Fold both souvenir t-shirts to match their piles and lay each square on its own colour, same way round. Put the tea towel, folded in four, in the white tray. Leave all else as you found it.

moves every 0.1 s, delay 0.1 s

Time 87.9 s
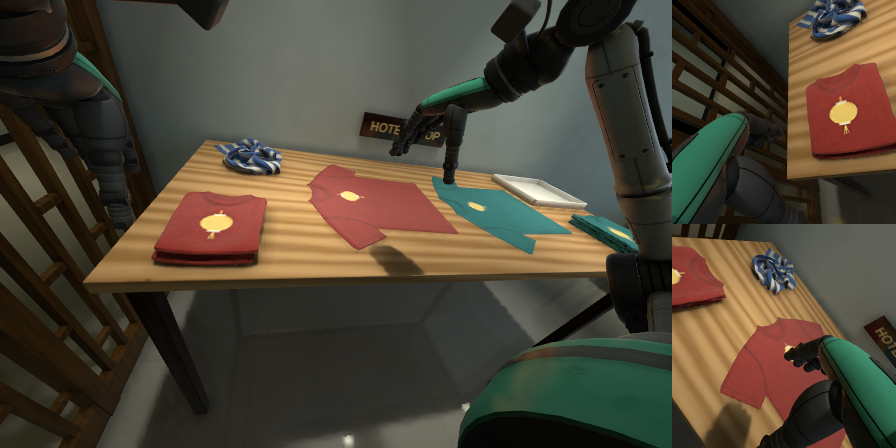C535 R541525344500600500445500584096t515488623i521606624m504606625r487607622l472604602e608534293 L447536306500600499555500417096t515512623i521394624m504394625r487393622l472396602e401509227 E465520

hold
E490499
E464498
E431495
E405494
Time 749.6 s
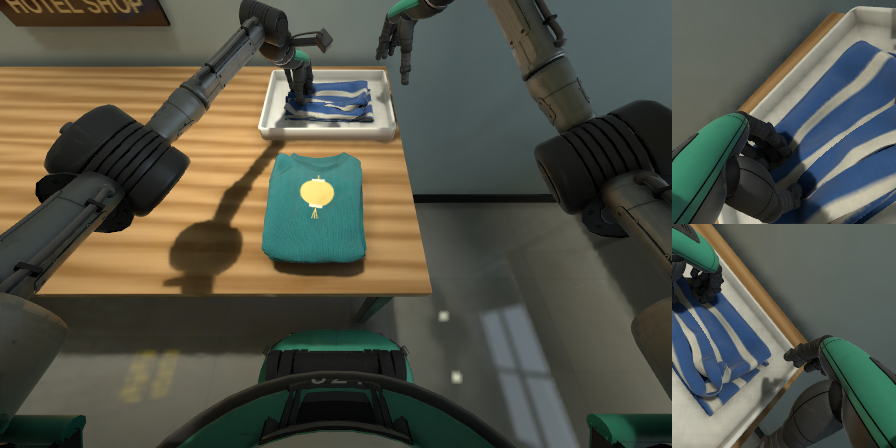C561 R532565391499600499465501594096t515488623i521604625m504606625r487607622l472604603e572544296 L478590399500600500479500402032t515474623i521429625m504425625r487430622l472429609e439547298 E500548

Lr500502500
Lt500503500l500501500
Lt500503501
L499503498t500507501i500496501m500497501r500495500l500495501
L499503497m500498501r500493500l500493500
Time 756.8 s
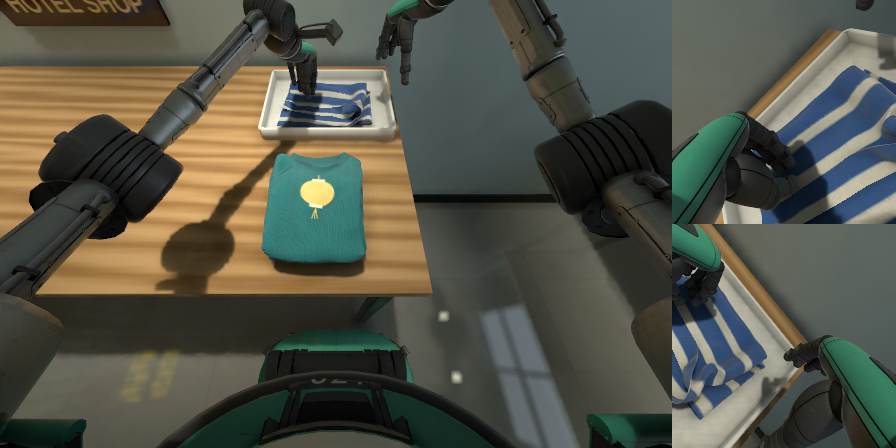C561 R532565391499600499465501594096t515488623i521604625m504606625r487607622l472604603e572544296 L483586397501600504480504402006t515464625i521443626m504442625r487442622l472440609e438548297 E500548

L501510504
L500506501
hold
hold
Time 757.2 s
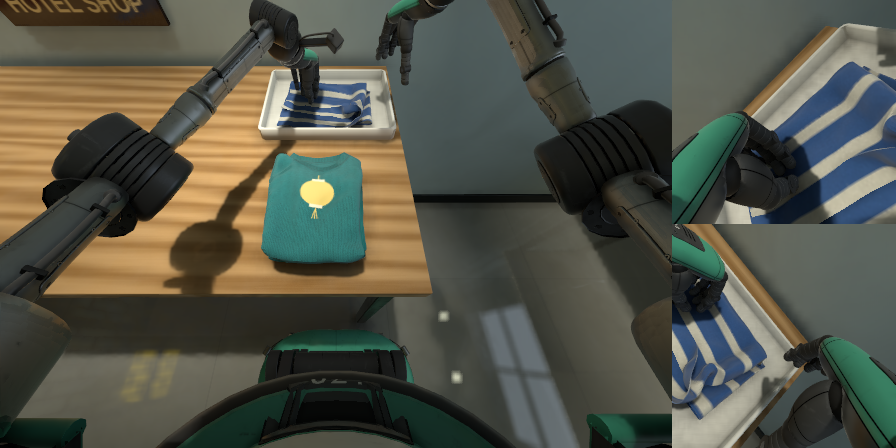C561 R532565391499600499465501594096t515488623i521604625m504606625r487607622l472604603e572544296 L483588398501600504479504402006t515464625i521443626m504442625r487442622l472440609e440548297 E500548

hold
L499501500
hold
L500502500
hold
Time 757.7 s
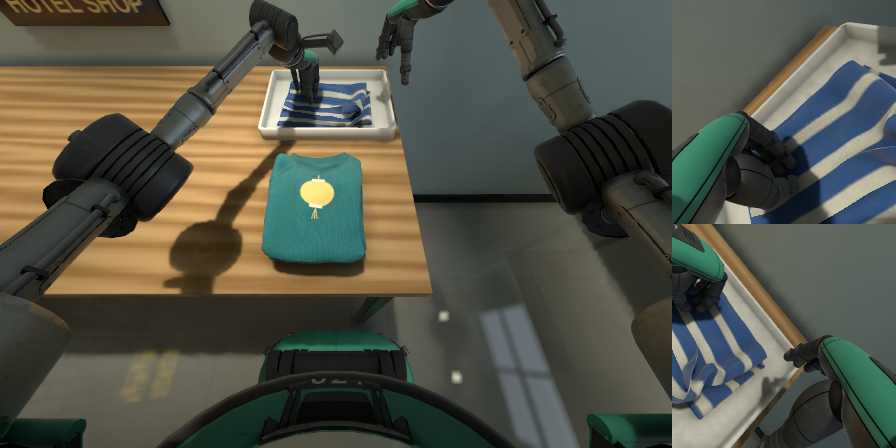C561 R532565391499600499465501594096t515488623i521604625m504606625r487607622l472604603e572544296 L483589398501600504479504402006t515464625i521443626m504442625r487442622l472440609e440549297 E500548

L500501499
L500501500
L500502500t500503500i500497500m500498500r500498500l500498500
hold
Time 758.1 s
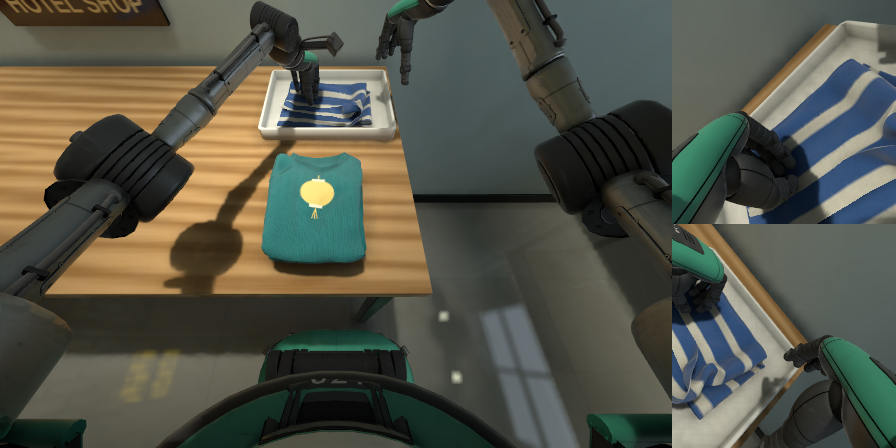C561 R532565391499600499465501594096t515488623i521604625m504606625r487607622l472604603e572544296 L483590399501600504479504402007t515464625i521443625m504442625r487441622l472439609e440549297 E500548

L500501499m500498500
L500502500t501503500
Lt501506500i500497500m500497500r500497500l500497500
L500502500t501507500
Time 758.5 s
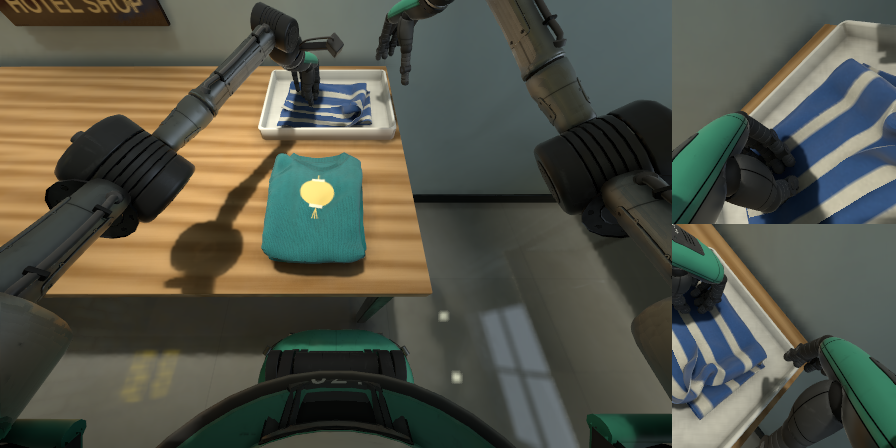C561 R532565391499600499465501594096t515488623i521604625m504606625r487607622l472604603e572544296 L483590399501600504479504402010t515465624i521440625m504440625r487439622l472437610e440549297 E500548

Lt501507500i500496500
L500503499t501507501
Lt500509501i501494500m500495500r500497500l500497500
L500503498t500510502i501493501m500494501
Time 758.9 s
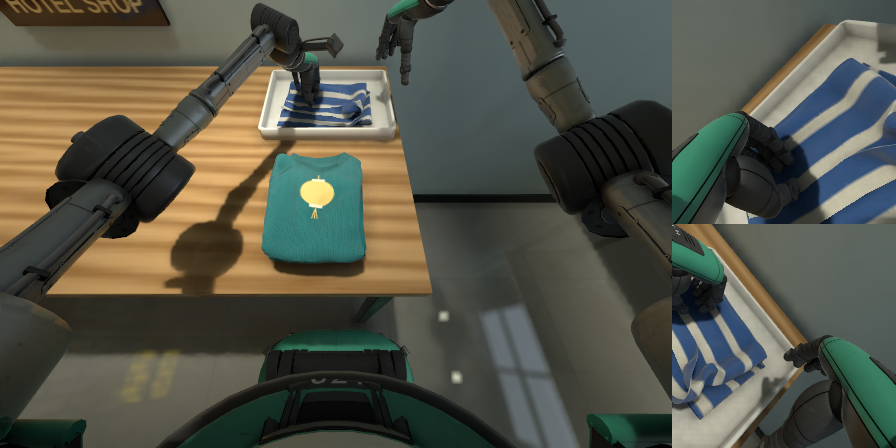C561 R532565391499600499465501594096t515488623i521604625m504606625r487607622l472604603e572544296 L483590399501600504479504402016t515468623i521437625m504438625r487437622l472434610e440549297 E500548

L499503497t500513502i501491501m500492501r500495500l500495500
L499503497t501512502i500493501m499493501
L498504497t501514501i500493500m499492500r500495500l500495500
L499504496499500501500t501514501m500493500
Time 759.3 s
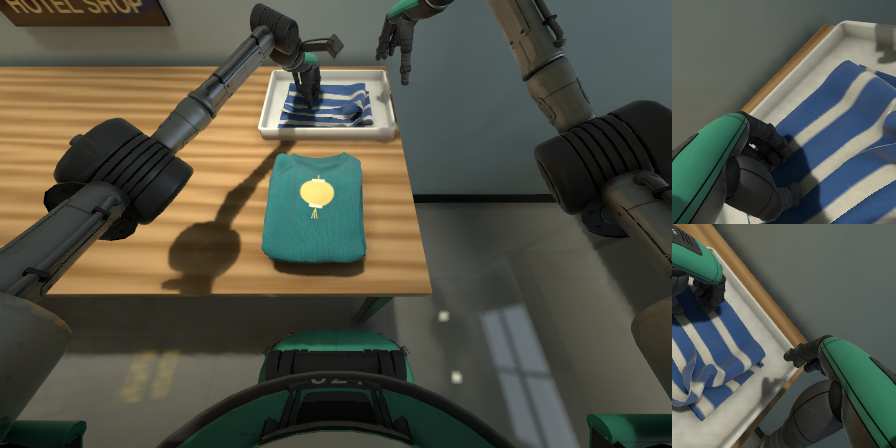C561 R532565391499600499465501594096t515488623i521604625m504606625r487607622l472604603e572544296 L483590398501600504479505402031t515475624i521428626m504430625r487431622l472429610e439550297 E500548

L498504496t500515500i500494499m500492500r500495500l500495500
L499504496t500514500i499495499
L499504496t500514500i499494499m500493500r500495500l500495500
L499503497499500500500t500512500
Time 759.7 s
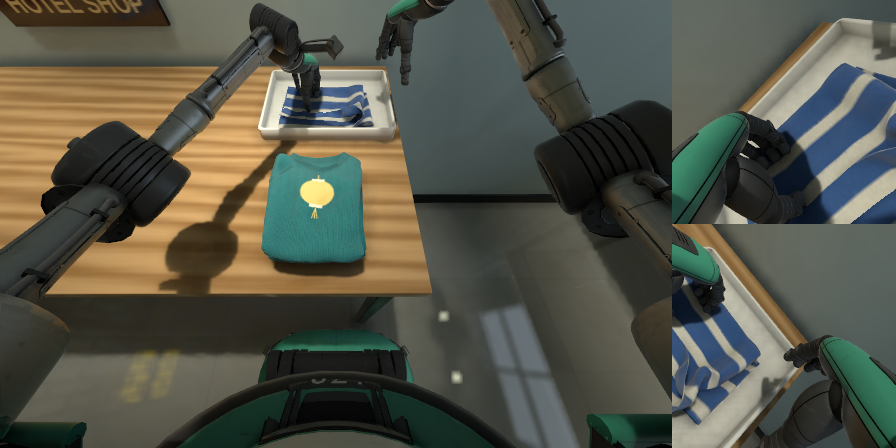C561 R532565391499600499465501594096t515488623i521604625m504606625r487607622l472604603e572544296 L483590396501600504479504402048t515485624i521422625m504422625r487426622l472424610e437551296 E500548

L498503497t500512500i500498501m500494500r500495500l500495500
L499503496t500503500m500499500r500498500l500499500
Lt501487500i500504501m500503500r500502500l500502500
Lt501474497i500510499m500507499
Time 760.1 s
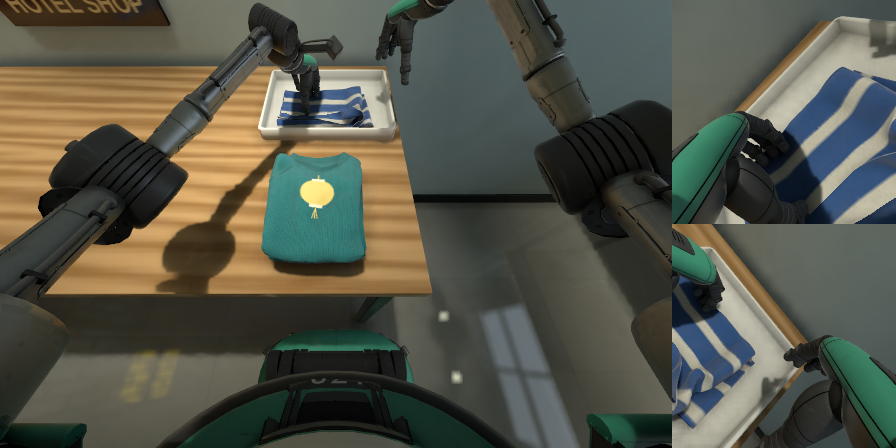C561 R532565391499600499465501594096t515488623i521604625m504606625r487607622l472604603e572544296 L482590395500600503479503402055t515489624i521421626m504419625r487423622l472421610e436551296 E500548

Lt503465493i500515498m500509499
Lt502474494i500513498m500508499r500503500l500503500
Lt501491499i500507499m500506500r500506500l500506500
Lt499503502i500503500m500505500r500507500l500507500
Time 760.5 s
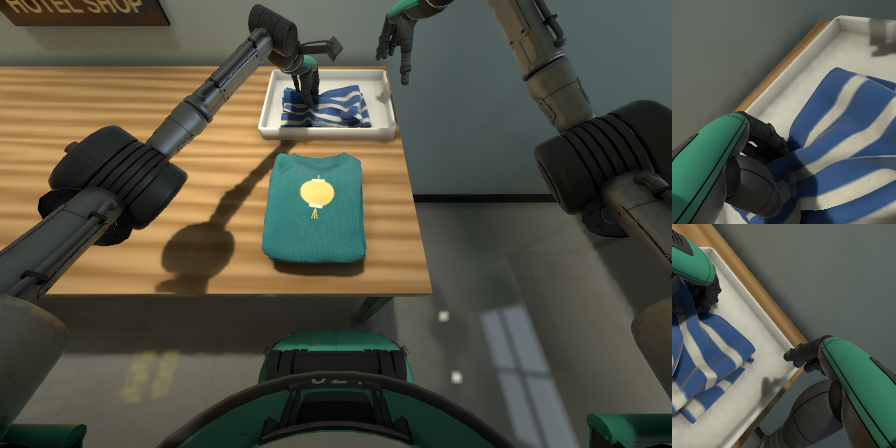C561 R532565391499600499465501594096t515488623i521604625m504606625r487607622l472604603e572544296 L482590395500600503479503402013t517459619i521433624m504428624r487427622l472426610e436551296 E500548

Lt499507503i500501500r500507500l500507500
Lm500503500r500506500l500505500
Lt499505502
Lt499504502i500499501m500501501
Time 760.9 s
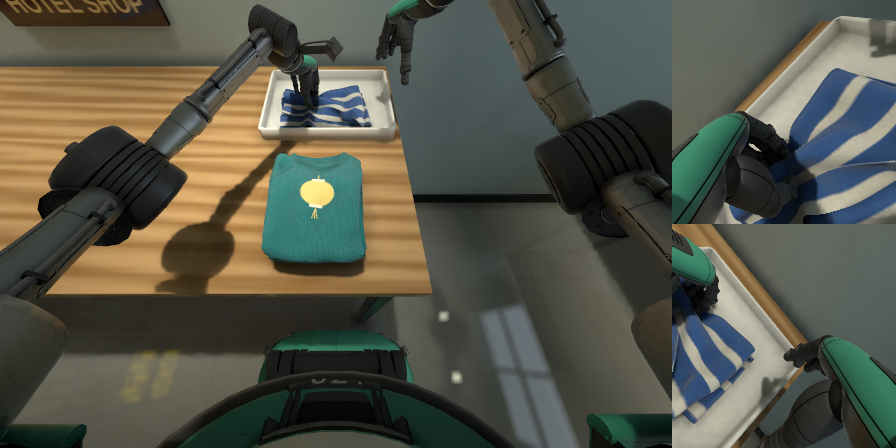C561 R532565391499600499465501594096t515488623i521604625m504606625r487607622l472604603e572544296 L482590395500600503479503402018t516466622i521434624m504432624r487434622l472433610e436551296 E500548

Ll501501500
Lt499503501r500502499l501502500
Lm500501500r500503499
L500502501l500502500
L500502502t500503501
L501502504t500504501i500498500m500499500r500499500l499498500
